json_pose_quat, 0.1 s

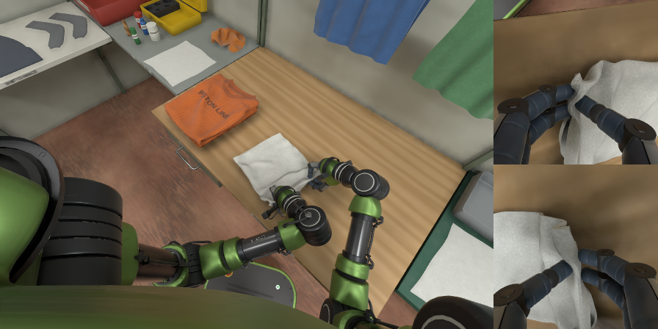R 496 -121 841, 17 30 -94, -67 -66 -33, 5, tips 0 -11 143, 12 10 145, -12 11 145. L 381 -14 841, 30 19 -94, 65 67 35, 0, tips 0 8 142, 12 -9 145, -12 -9 145. Base. Head 15 60. Camera 96 16 1557, 48 13 -87, 26 -97 0
{"right": {"position": [0.496, -0.121, 0.841], "rotation": [0.174, -0.912, 0.372, -0.020], "gripper": 0.005, "thumb": [0.000, -0.011, 0.143], "index": [0.012, 0.010, 0.145], "middle": [-0.012, 0.011, 0.145]}, "left": {"position": [0.381, -0.014, 0.841], "rotation": [0.104, 0.377, 0.909, 0.147], "gripper": 0.000, "thumb": [0.000, 0.008, 0.142], "index": [0.012, -0.009, 0.145], "middle": [-0.012, -0.009, 0.145]}, "base": [0.000, 0.000, 0.000], "head": [0.262, 1.049]}

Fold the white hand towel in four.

{"right": {"position": [0.504, -0.113, 0.860], "rotation": [0.171, -0.912, 0.372, -0.022], "gripper": 0.000, "thumb": [0.000, 0.002, 0.137], "index": [0.012, 0.000, 0.141], "middle": [-0.012, 0.001, 0.141]}, "left": {"position": [0.388, -0.007, 0.860], "rotation": [0.102, 0.377, 0.910, 0.141], "thumb": [0.000, -0.004, 0.137], "index": [0.012, 0.001, 0.141], "middle": [-0.012, 0.001, 0.140]}, "head": [0.261, 1.049]}
